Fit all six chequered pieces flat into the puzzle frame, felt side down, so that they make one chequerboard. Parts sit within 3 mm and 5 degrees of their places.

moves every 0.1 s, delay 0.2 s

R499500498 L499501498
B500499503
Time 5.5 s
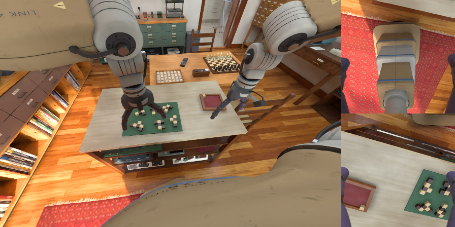C551 R562595329500600500407500464126t500426646i500574647e602498305 L476588310500600500593500536126t500575646i500426647e437512275

B500497510
R500501499 B499495519
B499492530
B498490539
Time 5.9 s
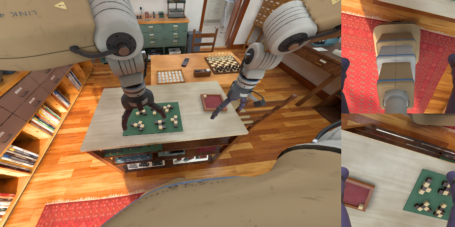C551 R562595329500600500407500464126t500426646i500574647e603498305 L476588310500600500593500536126t500575646i500426647e437512275

B498487548
B498485556
B498483565
B498481572
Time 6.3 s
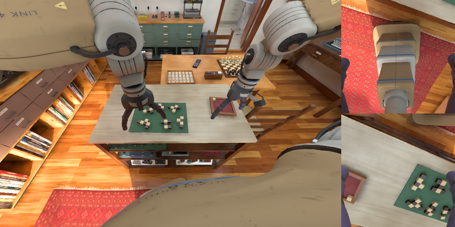C551 R562595329500600500407500464126t500426646i500574647e603498305 L476588310500600500593500536126t500575646i500426647e437512275

B498480577
B498479579
B497478583
B497478585
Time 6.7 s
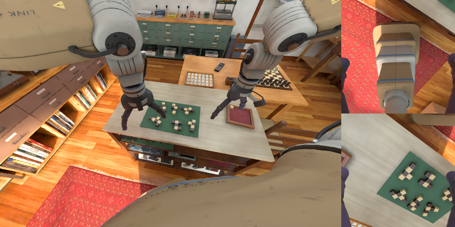C551 R561596328500600499407499464126t500426646i500574647e601497303 L475588310500600500593500536126t500575646i500426647e434511273

B498478584
B498477585
L494501490 B498478581
L494502488 B498479578
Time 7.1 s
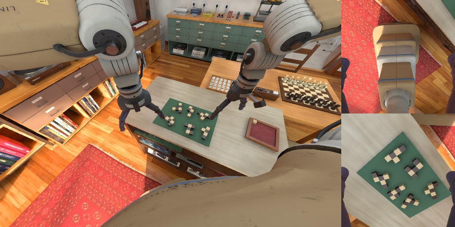C552 R559595325500600500407500464126t500426646i500574647e597495299 L473587308500600500593500536126t500575646i500426647e428510270

B498481573
L497503492 B498482568
R497500498 L498504492498500501500 B498484561
B499486553
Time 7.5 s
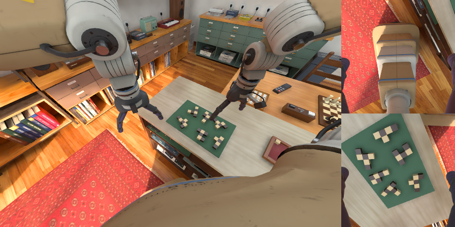C552 R559595325500600500407500464126t500426646i500574647e598495300 L473587307500600501593500536126t500575646i500426647e427510270

B499488543
B499490535
B499494525
B499496515
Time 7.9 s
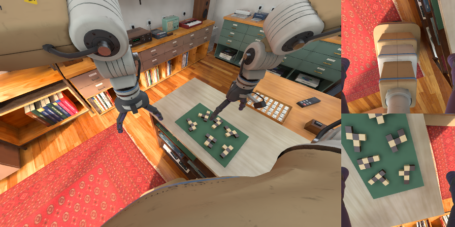C552 R559595324500600500407500464126t500426646i500574647e597495299 L472587306500600500593500536126t500575646i500426647e427511270

hold
R497500497
hold
hold
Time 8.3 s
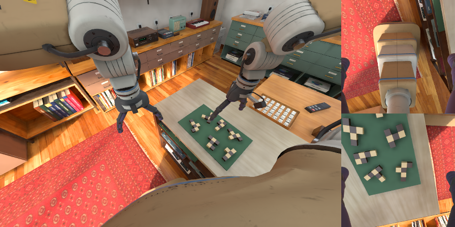C552 R559595324500600500407500464126t500426646i500574647e598495300 L473587306500600500593500536126t500575646i500426647e427511270

R499501497
R499504497e505510502 L498505494e524504500
R498510497e502513502 L498512494e524510500
R498517498e500519502 L498520494e524518501
R497523498e501525504 L497526494e523524502
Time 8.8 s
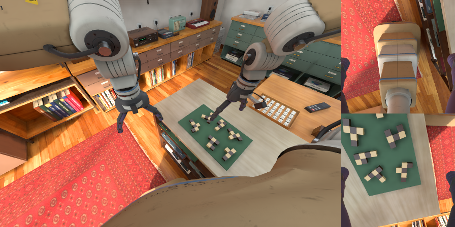C552 R559595324500600500407500464126t500426646i500574647e597495299 L473587306500600500593500536126t500575646i500426647e428511270

R497526498e501528505 L497529494e522526502
R498524497e502528504 L497526495e522524501
R498521497e504527503 L498523495e523522501
R498519497e504526503 L498521494e523521501
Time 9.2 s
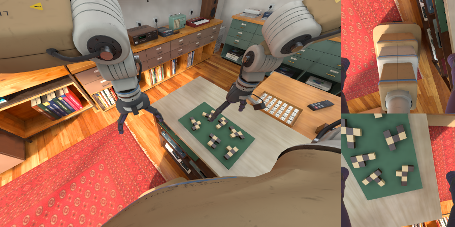C552 R559597324500600500407500464126t500426646i500574647e596495300 L473589306500600499593501536126t500575646i500426647e428512271

R497519497e503526503 L498522494e522522501
R497520498e503526503 L498522494e522522501
R497520498e503526504 L498522495e522522501
R498520498e503526504 L498522495e522521501
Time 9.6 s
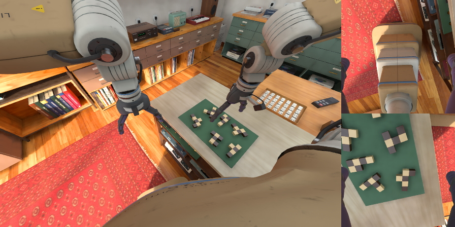C552 R560597324500600500407500464126t500426646i500574647e596494299 L473589306500600499593500536126t500575646i500426647e428512270

R498516498e503524502 L498518495e522518500
R497510497e504520499 L498512494500500500500e522514499
R497503497
hold
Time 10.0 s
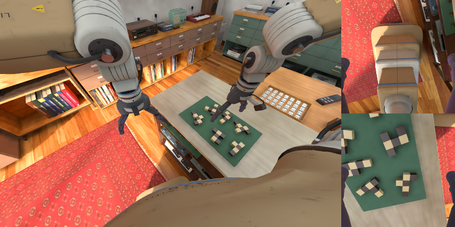C552 R560596324500600500407500464126t500426646i500574647e596492298 L473588306500600500593500536126t500575646i500426647e428510270

hold
hold
hold
R500504504500499500500t500512500i500488500
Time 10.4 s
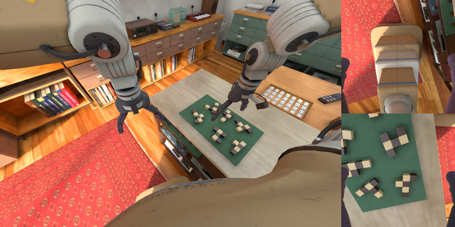C552 R560595324500600500407500464126t500426646i500574647e596491298 L473587306500600500593500536126t500575646i500426647e428509270

R504509511
R510518522500497500500t500511499i500489499
R515526531501496500500t500507499i500490499
R522535533501495500500t500506500i500489500
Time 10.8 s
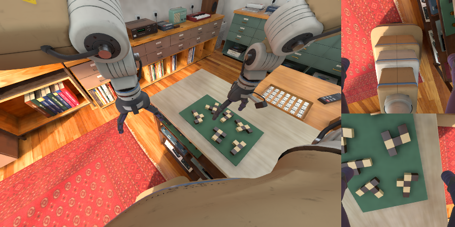C552 R561597327500600499407500463109t500437646i500563647e596494300 L473587306500600500593500536126t500575646i500426647e428509270

R527542528501494500500t500505500i500488500
R530545508501494500500t500506500i500488500
R529544485501494499500t500507500i500488500
R524537462501494499500t500508500i500488500
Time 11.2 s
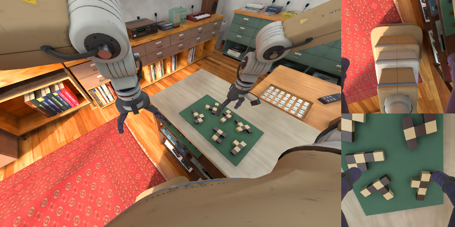C552 R571612340500600499410499455089t500444646i500550647e598505307 L473587305500600500593500536126t500575646i500426647e428509269

R518528447501494500500t500508500i500488500
R512520444501495500500t500508500i500488500
R507514449501496500500t500508500i500488500
R504510460500497500500t500508500i500495500
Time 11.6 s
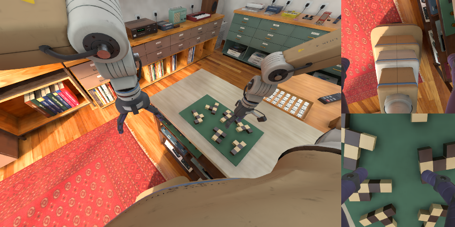C552 R581626325500600500415500448065t500454646i500536647e609513302 L473587305500600500593500536126t500575646i500426647e428509270

R501506474500498500500t500511500i500495500
R500505486499499499500t500512500i500497500
R499504494t500508500i500499500
R499503498t500506499i500487497
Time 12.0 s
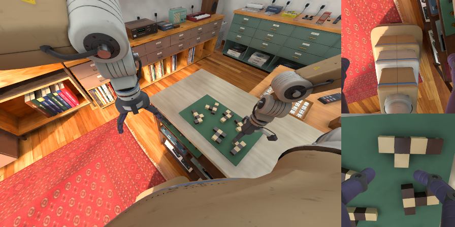C552 R583630311499600501417500444045t500465646i500527647e614517299 L473587306500600500593500536126t500575646i500426647e428509270

Rt500504500i500499500
Rt500509498i500488497
Rt500501500i500505501
hold
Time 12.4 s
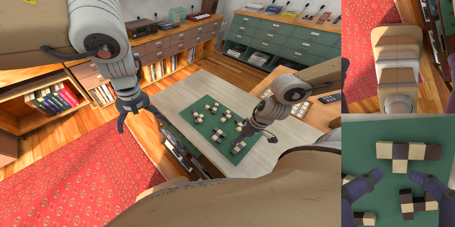C552 R583631311500600500417500444030t500474646i500521646e614517299 L473587305500600500593500536126t500575646i500426647e428509270

Rt500497501
R497500497
hold
R497501497
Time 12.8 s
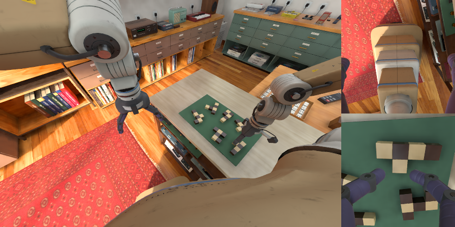C552 R583631311500600500417500444033t500474646i500524646e614517299 L473587306500600500593500536126t500575646i500426647e428509270

hold
hold
R498500498
R498501498
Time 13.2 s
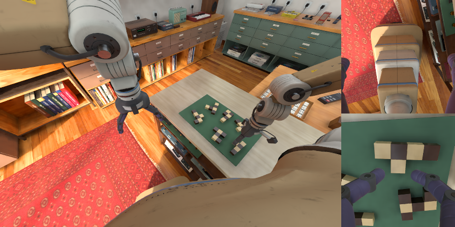C552 R583631311500600500417500444034t500474646i500525646e614517300 L473587306500600500593500536126t500575646i500426647e428509270

R498506497
R498511497501499500500
R498515498
R498515498
R498513498
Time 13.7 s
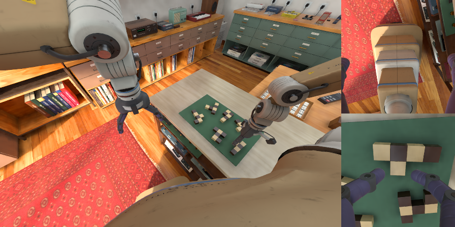C552 R583634310500600500417500444034t500474646i500525646e614520301 L473587306500600500593500536126t500575646i500426647e428509270

R498508498
hold
hold
hold
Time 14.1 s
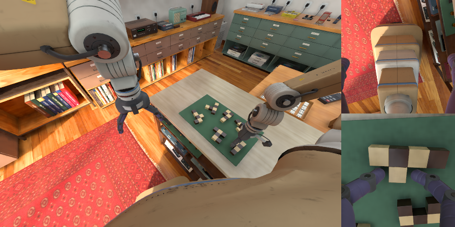C552 R583639310500600500417500444034t500474646i500525646e613523303 L473587305500600500593500536126t500575646i500426647e428509270

Rt500504500i500496500
hold
Rt500504500i500496500
Rt500504500i500496500
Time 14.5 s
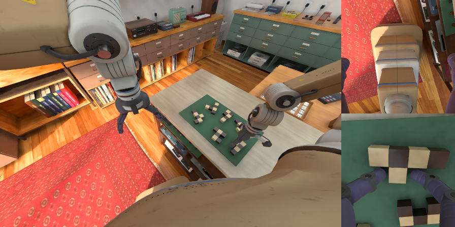C552 R583639310500600500417500444028t500477646i500522646e613523303 L473587305500600500593500536126t500575646i500426647e428509270

Rt500504500i500496500
Rt500504500i500496500
Rt500502500i500496500
Rt500508497i500489496
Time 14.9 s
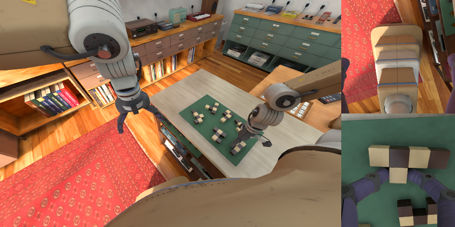C552 R583639311500600500417500444021t500481646i500519647e613523303 L473587305500600500593500536126t500575646i500426647e428509270

Rt500518492i500473487
R498501498t500528485i500461476
R498497498i500461476
R498488498t500528485
R503480497500502500500t500527486
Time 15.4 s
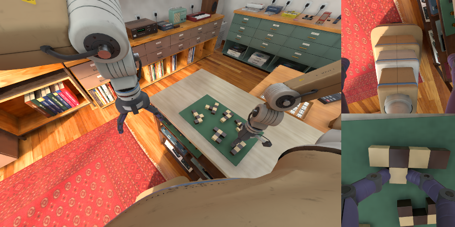C552 R583639311500600500417500444016t500483645i500516646e613523303 L473587305500600500593500536126t500575646i500426647e428509270

R513479496500504500500e514487478
R526483494500507499500e516485473
R541488492500512499500e513480471
R554491490500516500500e508476471
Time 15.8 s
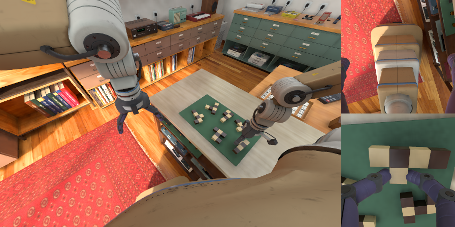C552 R587631310499600501415500447016t500484645i500517646e618516294 L473587305500600500593500536126t500575646i500426647e428509270

R566493486500519500500
R572495482499522499500
R570497478499523498500
R567499475500524499500
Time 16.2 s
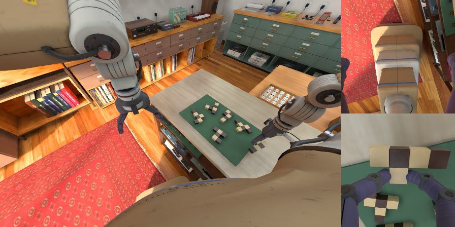C552 R609628307499600501405499468016t500484645i500517646e620504282 L473587306500600500593500536126t500575646i500426647e428509270

R562500473500523499500
R556500471500523499500
R550500469500524499500
R543501468500523499500
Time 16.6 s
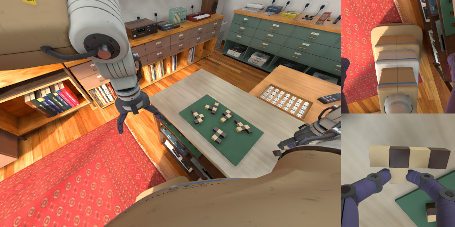C552 R637627298500600501400500502016t500484645i500517646e622503275 L473587306500600500593500536126t500575646i500426647e428509270

R538501466499523499500
R533500464499523499500
R527500462500523499500
R523500459500523499500
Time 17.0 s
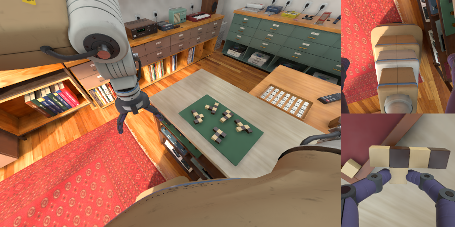C552 R655627285500600500407500536016t500484645i500517646e625506269 L473587306500600500593500536126t500575646i500426647e427509270

R518501457500523499500
R512501457500523500500
R507502458500521500500
R502503461500518499500
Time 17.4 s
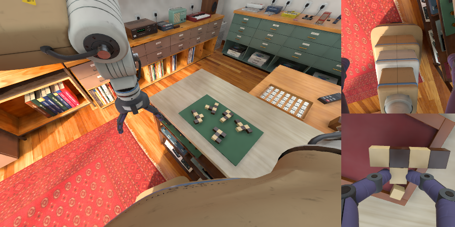C552 R664628269500600500424500565016t500484645i500517646e627508262 L473587306500600500593500536126t500575646i500426647e427509270

R499505469499514499500
R498506478499510500500
R499506488
R499506495
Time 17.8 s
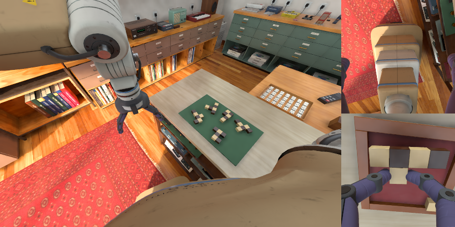C552 R665629256501600500442501581016t500484645i500517646e629510256 L473587306500600500593500536126t500575646i500426647e427509270

hold
hold
hold
R499502497499501503500
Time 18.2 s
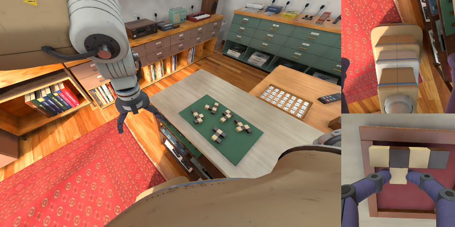C552 R665631254501600500444501583016t500484645i500517646e629511255 L473587306500600500593500536126t500575646i500426647e427509270

R500503496498501505500
R500504497499501504500
R499503498
R498502498
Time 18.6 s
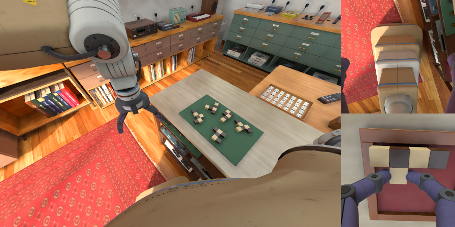C552 R665632254496600498444500583016t500484645i500517646e630514256 L473587306500600500593500536126t500575646i500426647e427509270

hold
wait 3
R499501498
R499502498500499500500
R499503498
